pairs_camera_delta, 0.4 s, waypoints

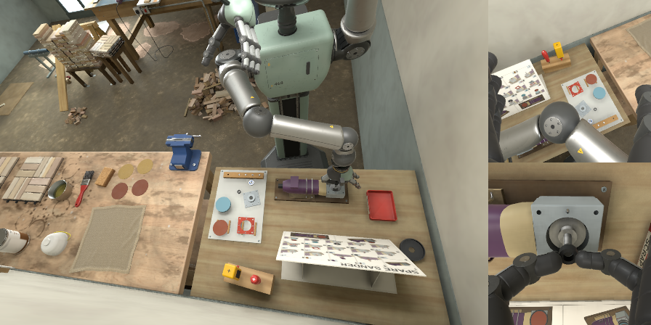R 393 86 1018, 23 47 85, 97 -8 -22, 11, tips 0 -16 129, 23 85 143, 0 13 131, -23 82 144. L -41 -248 594, -21 95 23, -78 -31 54, 126, tips 0 76 145, 23 -74 147, 0 -74 147, -23 -74 147. Base. Camera 1087, -21 -48 -85

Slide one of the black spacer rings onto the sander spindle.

R: position x=+2 y=+4 z=+8 grip=-11 thumb thumb_x=+0 thumb_y=+7 thumb_z=-3 index index_x=+0 index_y=+4 index_z=-3 middle middle_x=+0 middle_y=-10 middle_z=-5 ring ring_x=+0 ring_y=+0 ring_z=+0 | L: position x=+0 y=+0 z=+0 | base forward=+0 left=+0 turn_left=+0.0
